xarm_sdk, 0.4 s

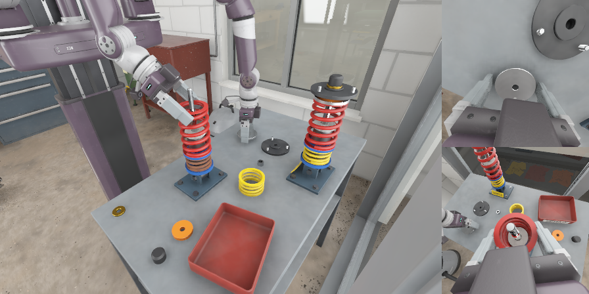R 442 38 243, 60 36 -71, 52 -86 1, 80. L 399 342 14, 0 0 -100, 41 -91 0, 94. Base. Camera 838 -279 479, -57 59 -57, 74 67 -4
right.set_servo_cartesian([442.4, 37.9, 243.0, 179.3, -44.5, 31.7])
right.set_gripper_position(721)
left.set_servo_cartesian([399.1, 341.8, 14.3, 179.8, 0.1, 24.5])
left.set_gripper_position(850)
base.move(0.0, 0.0, 0.0)

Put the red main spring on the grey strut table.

right.set_servo_cartesian([443.1, 37.7, 254.8, 179.9, -44.5, 31.3])
right.set_gripper_position(631)
left.set_servo_cartesian([399.4, 339.3, 27.0, 180.0, -1.0, 24.0])
base.move(0.1, 0.1, 0.0)
